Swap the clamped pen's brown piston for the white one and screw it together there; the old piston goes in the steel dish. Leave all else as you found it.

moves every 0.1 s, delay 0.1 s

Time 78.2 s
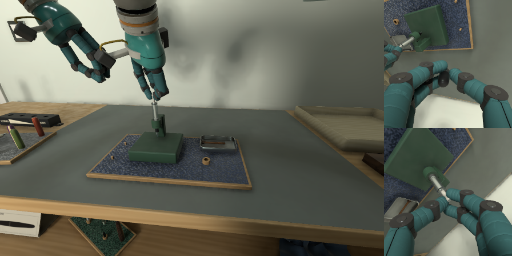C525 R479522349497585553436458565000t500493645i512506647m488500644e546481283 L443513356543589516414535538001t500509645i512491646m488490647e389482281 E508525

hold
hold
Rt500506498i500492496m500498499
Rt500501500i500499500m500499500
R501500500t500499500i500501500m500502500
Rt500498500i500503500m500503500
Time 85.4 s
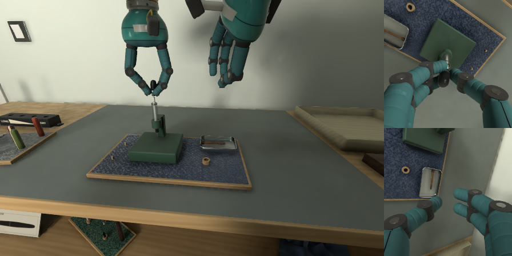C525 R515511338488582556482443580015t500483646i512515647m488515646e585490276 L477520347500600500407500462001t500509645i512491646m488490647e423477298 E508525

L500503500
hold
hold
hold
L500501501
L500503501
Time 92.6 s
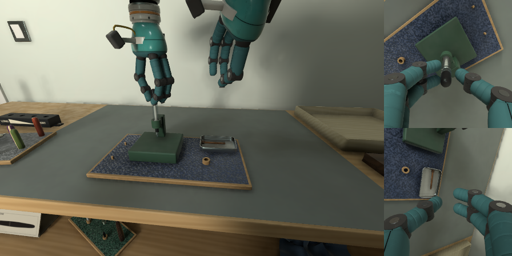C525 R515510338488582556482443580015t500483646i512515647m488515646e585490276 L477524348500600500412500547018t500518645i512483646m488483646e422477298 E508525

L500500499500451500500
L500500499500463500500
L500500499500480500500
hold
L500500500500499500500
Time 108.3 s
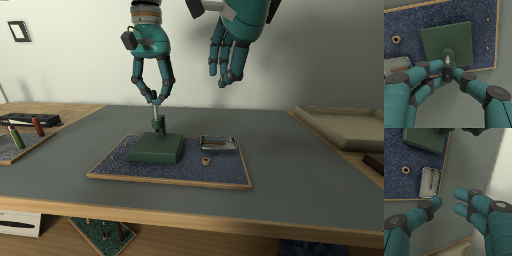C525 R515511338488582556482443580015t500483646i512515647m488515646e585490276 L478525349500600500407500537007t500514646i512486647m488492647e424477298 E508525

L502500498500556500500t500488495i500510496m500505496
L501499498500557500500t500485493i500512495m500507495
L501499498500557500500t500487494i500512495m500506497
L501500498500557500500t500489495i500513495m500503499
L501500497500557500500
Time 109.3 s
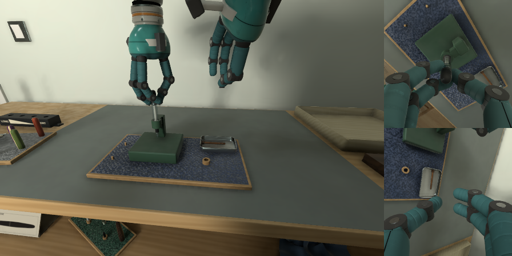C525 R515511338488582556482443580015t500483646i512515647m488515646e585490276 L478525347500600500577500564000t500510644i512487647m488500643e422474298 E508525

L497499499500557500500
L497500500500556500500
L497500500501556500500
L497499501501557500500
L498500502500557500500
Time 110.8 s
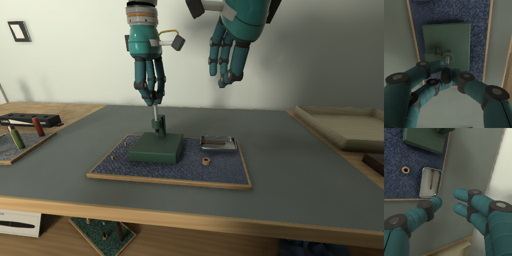C525 R515511338488582556482443580015t500483646i512515647m488515646e585490276 L476525347501600500468500405000t500510645i512487647m488500643e421471298 E508525

L500499502500529500500
L500500502500518500500
L500500501500507500500
hold
hold
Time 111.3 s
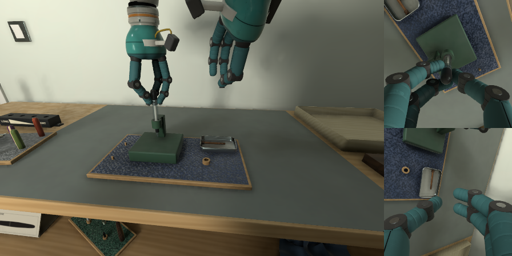C525 R515511338488582556482443580015t500483646i512515647m488515646e585490276 L476525348500600500438500421000t500510645i512487647m488500643e421471298 E508525

Lt500492497i500511496
Lt500497499i500504499m500501500
Lt500501500i500499500m500499500
Lt500502500i500498500m500497500
Lt500503499i500497499m500496500
Lt500504499i500496499m500495500
Lt500512500i500489500m500482503
Lt500515501i500488500m500478503
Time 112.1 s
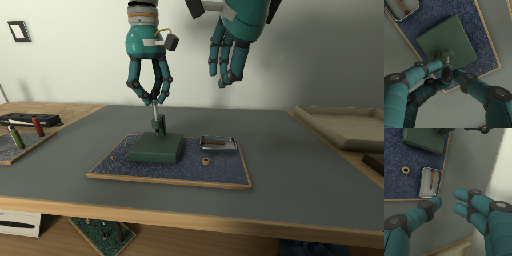C525 R515511338488582556482443580015t500483646i512515647m488515646e585490276 L476525348500600500438500421006t500514644i512484646m488496643e421470298 E508525

Lm500481503
Lm500488501
Lm500494501
hold
hold
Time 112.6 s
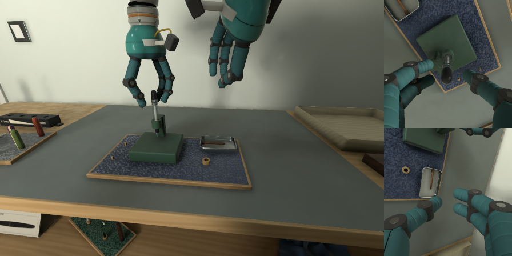C525 R515511338488582556482443580015t500483646i512515647m488515646e585490276 L476525348500600500438500421039t500529645i512472646m488473647e421470298 E508525

hold
L500498500
L500494500
L500488500
L500480500
L499472499501499499500
L492469497501497496500
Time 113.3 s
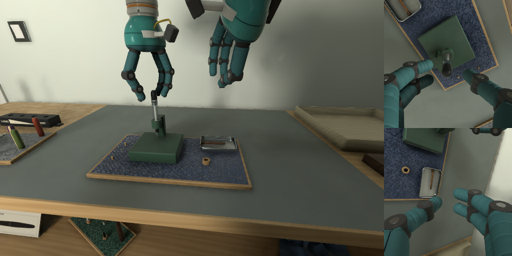C525 R515511338488582556482443580015t500483646i512515647m488515646e585490276 L476520348500600500438500421039t500529645i512472646m488473647e421468298 E508525

L483472495502494493500
L474481493503491489500
L468490491503489486500e449507480
L465494490502488485500
L466495490502488485500
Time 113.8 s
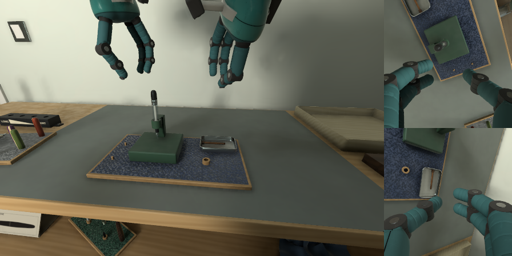C525 R515511338488582556482443580015t500483646i512515647m488515646e585490276 L466508345515599505450512414039t500529645i512472646m488473647e404465292 E508525

L468494490502489485500
L470495491501490486500
L477497493500493489500
L486498496500495493500
L494499498
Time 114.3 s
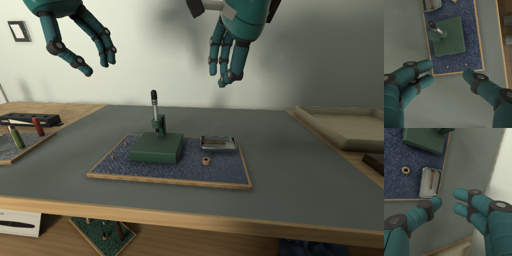C525 R515510338488582556482443580015t500483646i512515647m488515646e586490276 L451505340538592514472525407039t500529645i512472646m488473647e382467276 E508525

hold
hold
hold
hold
hold
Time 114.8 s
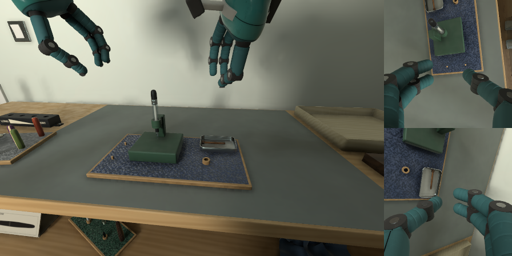C525 R515510338488582556482443580015t500483646i512515647m488515646e585490276 L449505340540591514475526407039t500529645i512472646m488473647e380467274 E508525

hold
hold
hold
hold
hold
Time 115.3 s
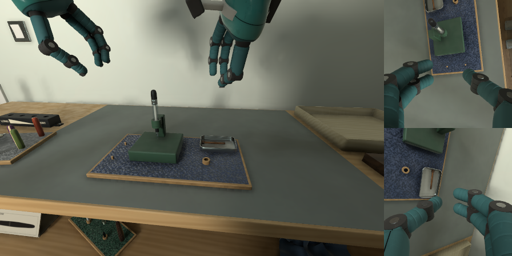C525 R515510338488582556482443580015t500483646i512515647m488515646e585490276 L449505340540591514475526407039t500529645i512472646m488473647e380467274 E508525

done
